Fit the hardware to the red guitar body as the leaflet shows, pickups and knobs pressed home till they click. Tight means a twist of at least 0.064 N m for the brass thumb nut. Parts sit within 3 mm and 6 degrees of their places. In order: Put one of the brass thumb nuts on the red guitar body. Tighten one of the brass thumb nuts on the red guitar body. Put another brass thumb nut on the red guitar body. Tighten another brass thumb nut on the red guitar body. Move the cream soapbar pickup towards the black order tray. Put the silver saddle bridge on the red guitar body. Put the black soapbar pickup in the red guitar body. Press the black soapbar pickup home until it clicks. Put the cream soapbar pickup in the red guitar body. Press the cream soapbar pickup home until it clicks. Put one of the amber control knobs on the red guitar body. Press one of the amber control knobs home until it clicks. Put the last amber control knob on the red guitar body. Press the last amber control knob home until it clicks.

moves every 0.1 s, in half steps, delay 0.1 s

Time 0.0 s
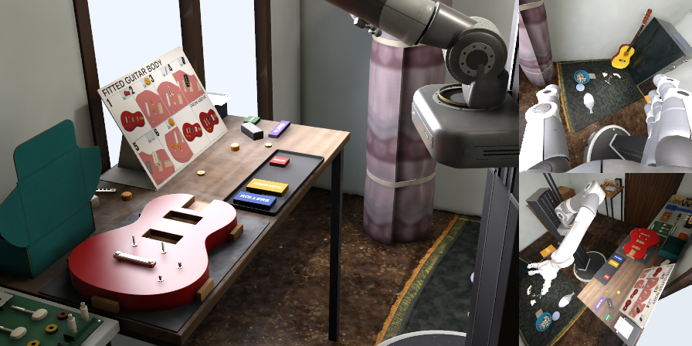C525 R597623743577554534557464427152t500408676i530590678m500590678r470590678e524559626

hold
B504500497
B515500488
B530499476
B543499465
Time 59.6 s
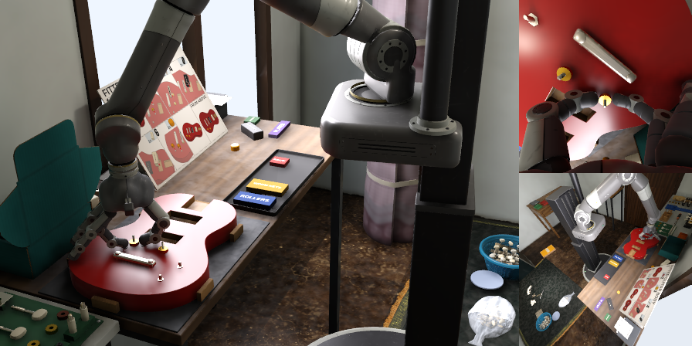C525 R428694573501600500402501482022t500476658i530624657m500521660r470625657e484546592

R516496511
R493500553501500502500
R469502551
R461502524
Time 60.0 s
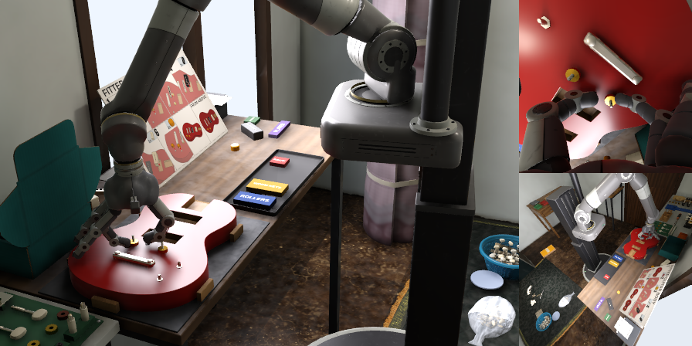C525 R429693575499600501402500481026t500476658i530624657m500525661r470625657e486544592

R478500467
R505500436500500500500
R529500448
R544502495t500503499
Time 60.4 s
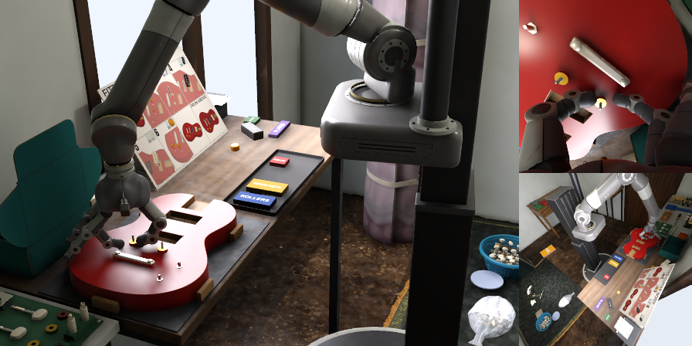C525 R427693569500600500402500482024t500475658i530624657m500521660r470625657e484547591

R527500540t500501499
R497498562t500501500
R463502551
R442502536
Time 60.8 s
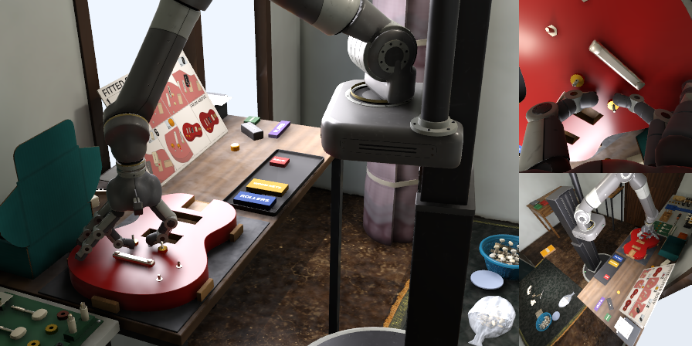C525 R431693571500600499402500479021t500476658i530624657m500520660r470625657e486544592

R453498510m500504501
R495498464m500503501
R527502460
R546504485t500504498
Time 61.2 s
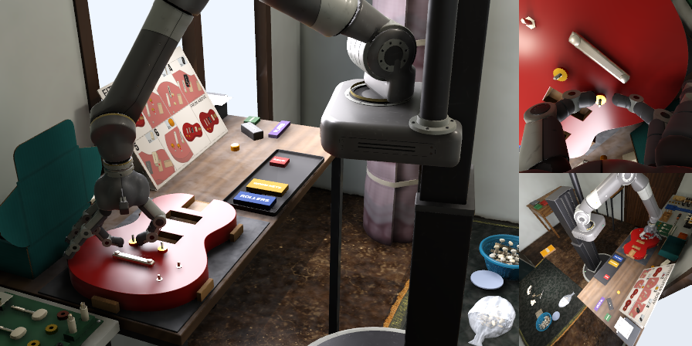C525 R426693570500600500402500482024t500474659i530624657m500521660r470625657e484547591

R529500535t500502499
R497496560
R465502549
R443502538m500498499
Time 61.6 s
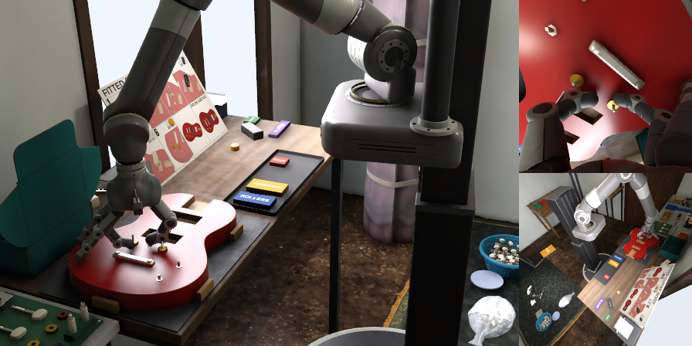C525 R431693571500600499402500480022t500477658i530624657m500522660r470625657e486544592

R460500503
R496500448
R513502455
R518506491t500505499
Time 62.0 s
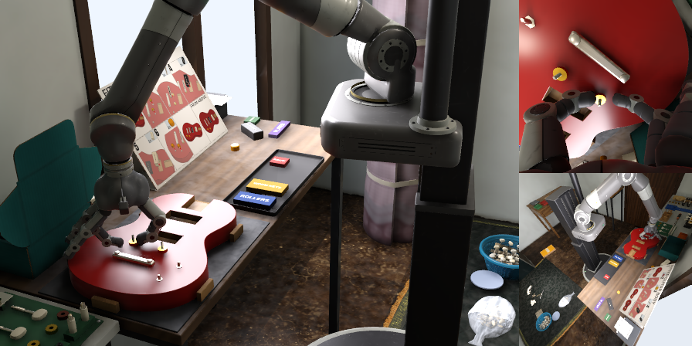C525 R426693570500600500402500482025t500474659i530624657m500521660r470625657e484547591

R513504520t500502500
R503498518
R500500507
R498500504
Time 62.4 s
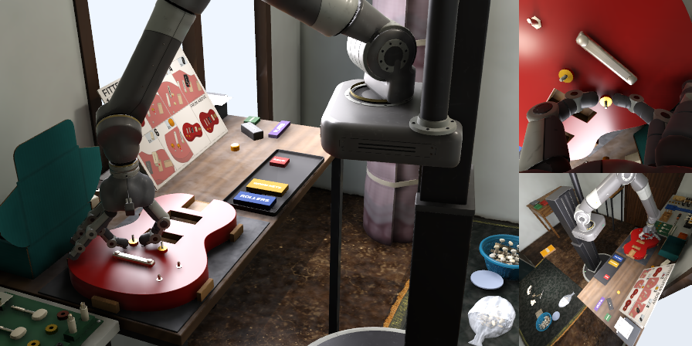C525 R428694573500600500402500482021t500477658i530624657m500521660r470625657e485546591

hold
hold
hold
R502488499
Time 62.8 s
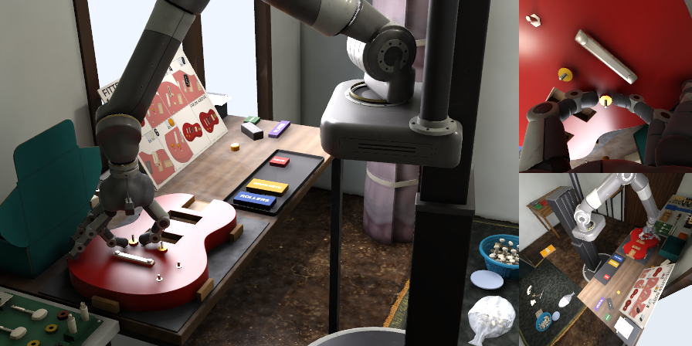C525 R428694573500600500402500482022t500477658i530624657m500521660r470625657e485546592

R502474499
R502458499
R502454499
R500468500
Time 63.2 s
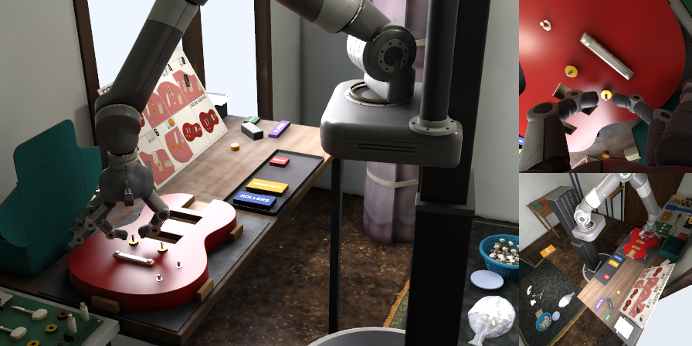C525 R428687573500600500402500482021t500477658i530624657m500521660r470625657e487542592

hold
hold
hold
Rt500499500m500501500
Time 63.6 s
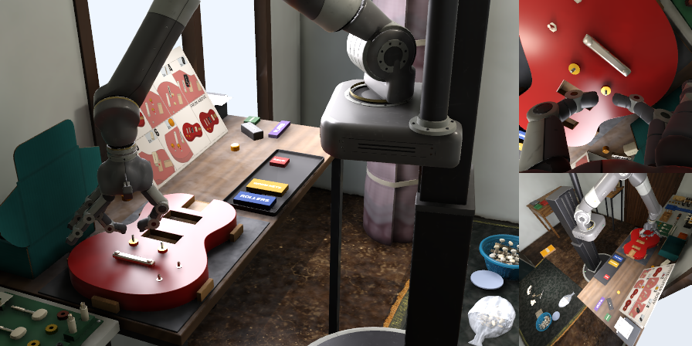C525 R428684573500600500402500482022t500477658i530624657m500521660r470625657e489540593

Rt500492508m500508507
Rt500473518m500529518
Rt500448520m500547519
Rt500445511m500553510
Rt500455500
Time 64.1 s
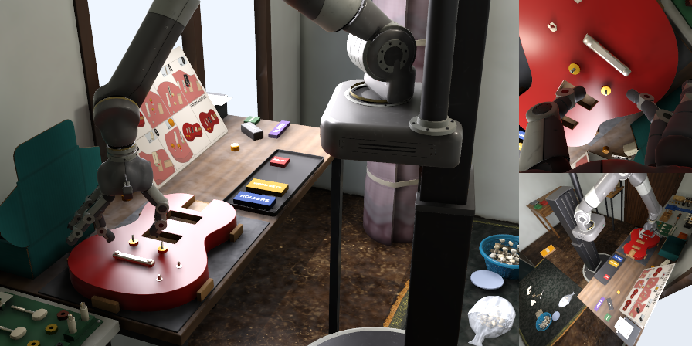C525 R428684573500600500402500482093t500442679i530624657m500558680r470625657e489540593

Rt500475496m500523497
Rt500488497
hold
R501496502t500503499m500496499
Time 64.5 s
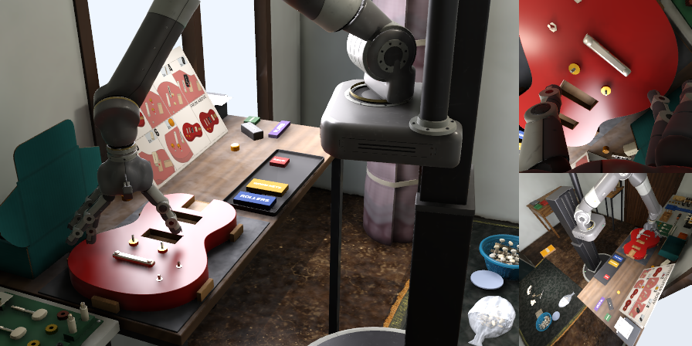C525 R428684573500600500402500482152t500408676i530624657m500589678r470625657e489540593

R503482508498510504500t500512500m500488500
R506470515499522508500m500489500
R510472523498534514500t500510499m500489500
R512482529496542515500t500508499m500489499
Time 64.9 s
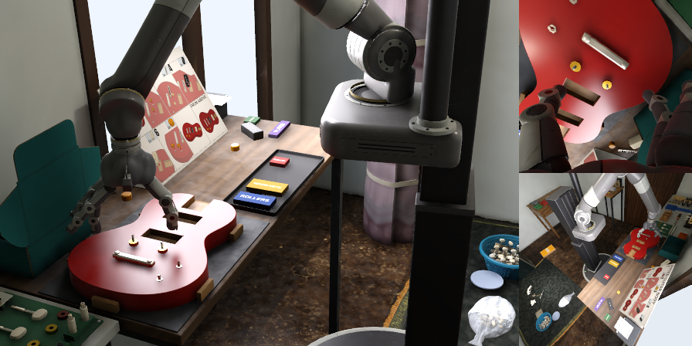C525 R429680575495600500400495493136t500419677i530624657m500578678r470625657e492536593

R510490533495546516500t500507500m500489500
R511496534493548518500t500507500m500489500
R512498536492550516500t500507500m500488500
R511498537490550517500t500507500m500488500
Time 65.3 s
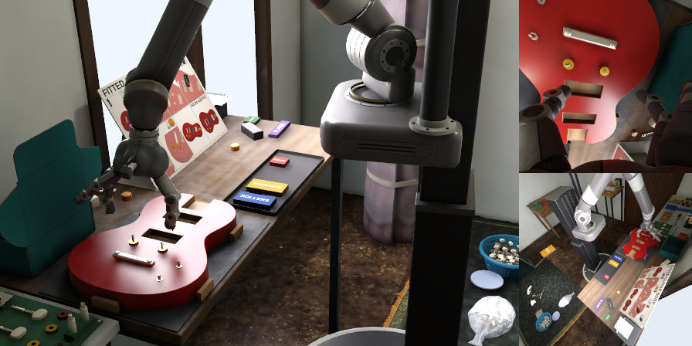C525 R431678582482598499406483530114t500427676i530624657m500564678r470625657e498530592

R509498536489548516500t500508500m500488500
R509500536488548514500t500509499m500488500
R505500539486548515500t500509499m500488500
R506500541485548514500t500509500m500488500
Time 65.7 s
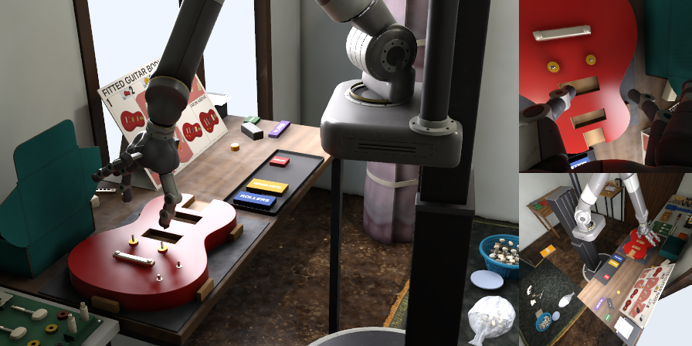C525 R432678590470595499427477564090t500436676i530624657m500549678r470625657e502526593

R504500542482548513500t500510500m500488500
R501500542481548512500t500510500m500495500
R500500543480548510500t500510500m500495500
R500500543482546509500t500511500m500496500
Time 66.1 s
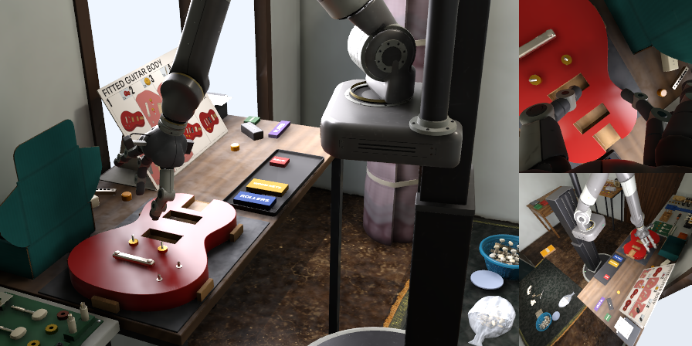C525 R433678599461592500458482589068t500447676i530624657m500538678r470625657e502525601

R497500542480546507500t500512500
R497502542478548507500t500512500
R494502545478548507500t500501500m500496500
R492500546479548506500t500503499i500495504m500492498r500495504
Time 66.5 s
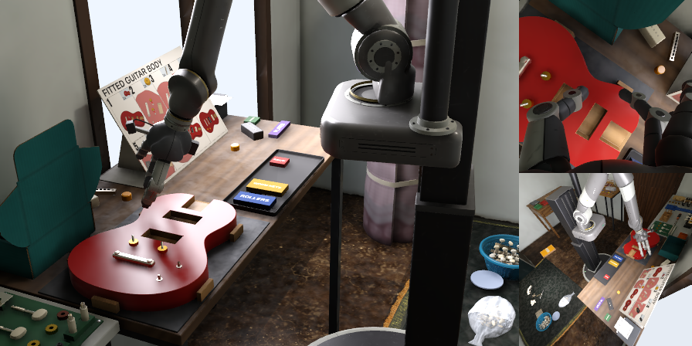C525 R432678609456590501494496600052t500459676i530624657m500534678r470625657e501525614

R491500544478546504500t500501500i500501500m500499500r500500501
R491500544477546502500t500505499i500499501m500497499r500499501
R489500546477548502500t500503500i500502498m500505501r500502498
R488502544477548502500t500504500
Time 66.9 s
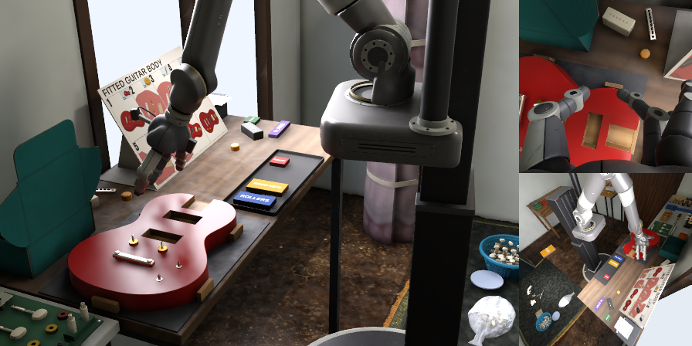C525 R430678619454589502531513594046t500461675i530624658m500530677r470623658e501526626

R487502542478546501500
R484500542479546498500r500501499
R480500540478548497500
R479504538479548496500
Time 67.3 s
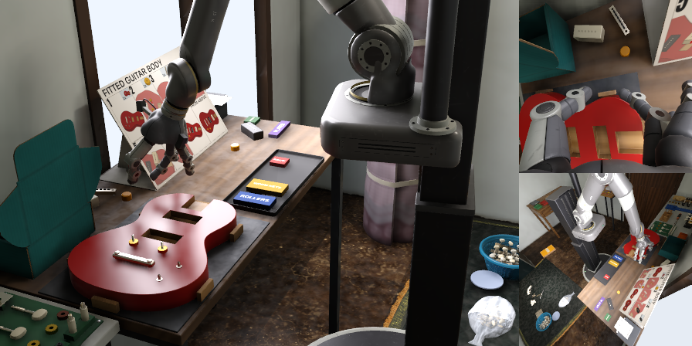C525 R427678629455589504562528573047t500464676i530624657m500534678r470624657e501528634

R478504537481548494500
R475504534482546493500
R476502528484542492500
R475502524487538492500e468518411
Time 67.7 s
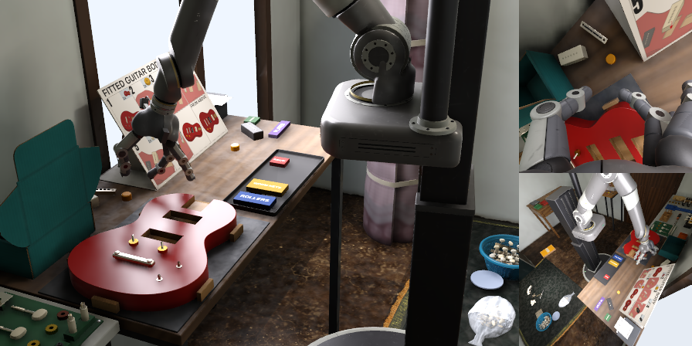C525 R422680637461592505585534541047t500464676i530624657m500534678r470624657e497530627

R474504522490538493500e468526414
R472506523490540490500e463540408
R467506520492542489500e463550411
R463508521493546488500
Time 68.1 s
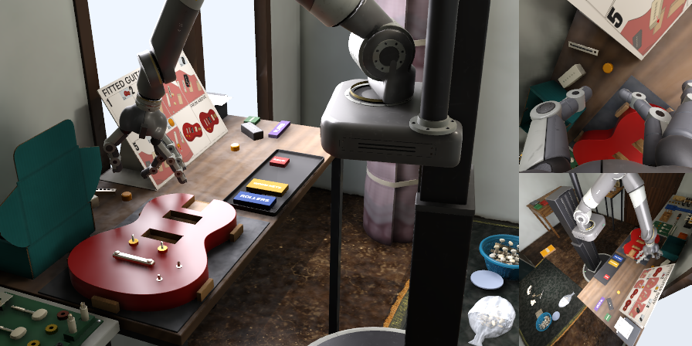C525 R416680642469595506595530510047t500464676i530624657m500534678r470624657e490536608

R460510520494548485500
R456512518496550485500
R456516515498552487500
R454518512500548487500
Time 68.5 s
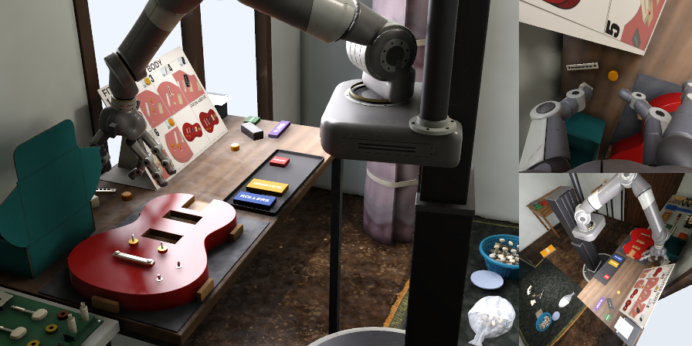C525 R407683646483598511594519473047t500464676i530624657m500534678r470624657e481552592

R454518512500544487500
R454520505501538492500
R456522501504528495500
R465518497502514496500
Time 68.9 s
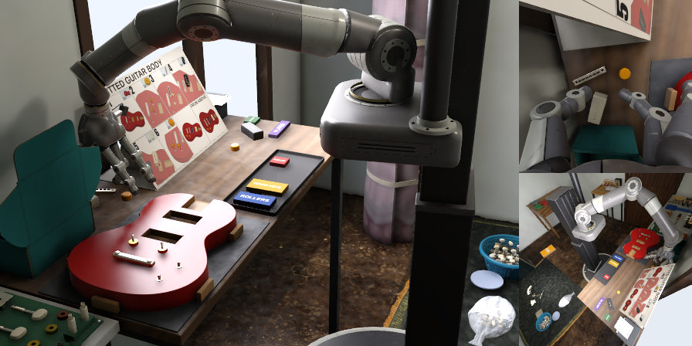C525 R397687647496599515582511444047t500464676i530624657m500534678r470624657e473571588

R474514495
R483508498
R490504497
R496502498
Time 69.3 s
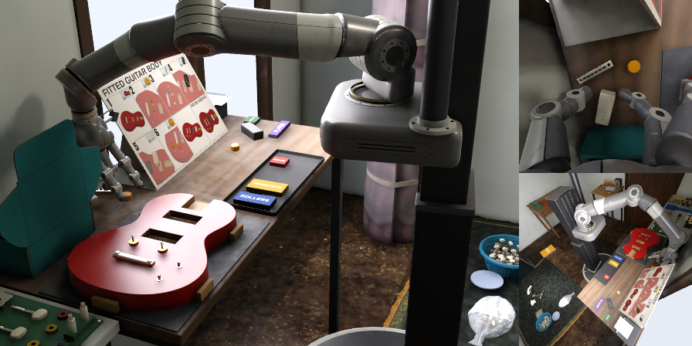C525 R392690647498599515580510441047t500464676i530624657m500534678r470624657e470580590

hold
R500500500
hold
R499502498
R493510490498502501500
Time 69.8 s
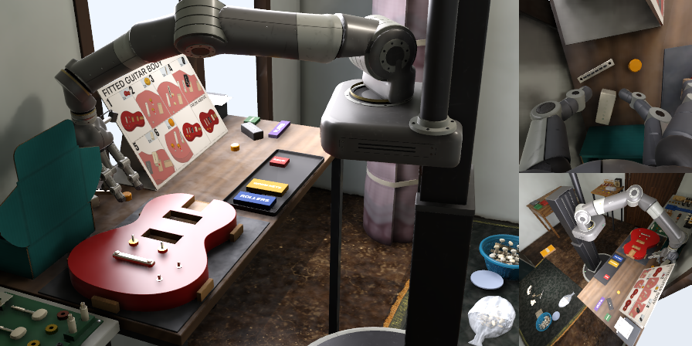C525 R391690646498599515580511442047t500464676i530624657m500534678r470624657e470580590

R486520481497504502500
R484524475495504504500
R484524475495504504500e496526495
R486522478497504502500e499532488
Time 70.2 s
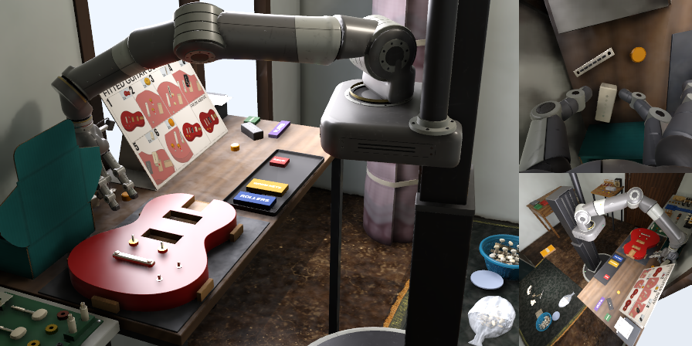C525 R388694642497599513579511439047t500464676i530624657m500534678r470624657e469583590

R486520481498502504500e497528490
R489514486498502504500
R493508490
R496506495
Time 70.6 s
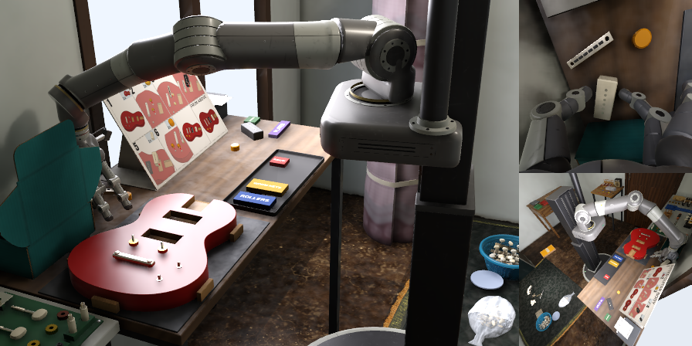C525 R386698638495599511577511437047t500464676i530624657m500534678r470624657e469589588

R498504497
hold
R500500500
hold
hold
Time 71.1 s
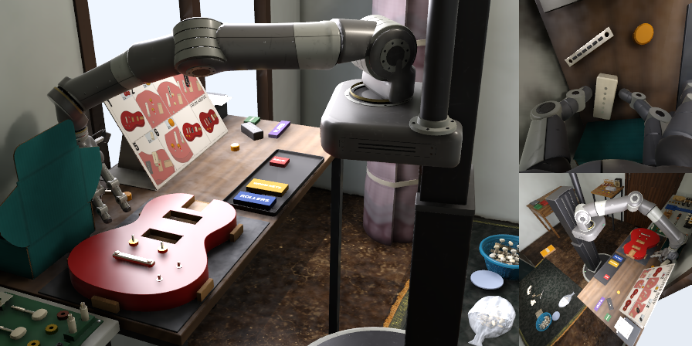C525 R385699637495599511577511437047t500464676i530624657m500534678r470624657e469590588

Rt500504500m500495500
hold
Rt500504500m500495500
Rt500504500m500495500
Rt500504500m500495500
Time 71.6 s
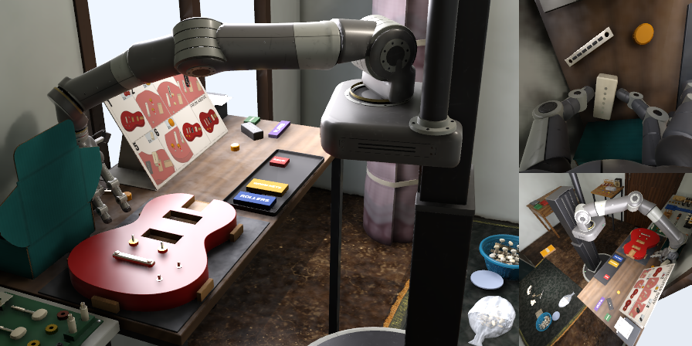C525 R385699637495599511577511437038t500468675i530624657m500529678r470624657e469590588

Rt500504500m500495500
Rt500499501m500499500
Rt500505499i500498502m500490497r500498502
Rt500512496i500496504m500480493r500496504
Rt500517494i500493506m500474490r500493506
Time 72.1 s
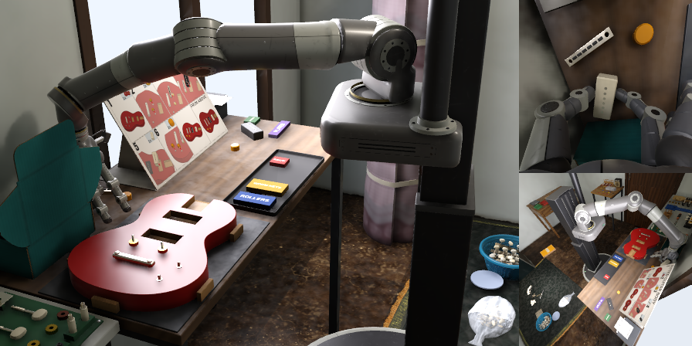C525 R385699637495599511577511437033t500470676i530624657m500526678r470624657e469590588

Ri500492506r500492506
Rt500517495i500492506m500474490r500492506
Ri500492506r500492506
Ri500492505r500492505
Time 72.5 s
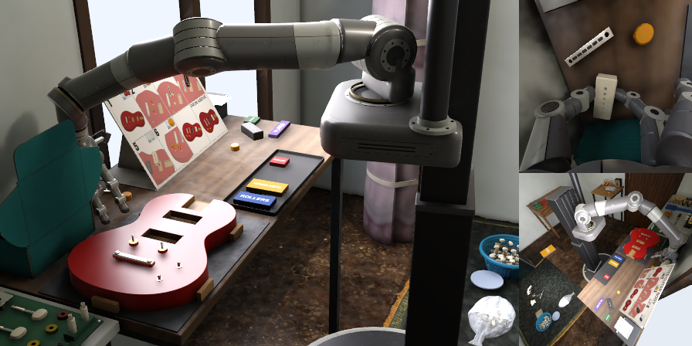C525 R385699637495599511577511437030t500472675i530616664m500524678r470616664e469590588

R502496503i500492505r500492505
R507490510i500492505r500492505
R512482519i500492505r500492505
R516476525i500492505r500492505
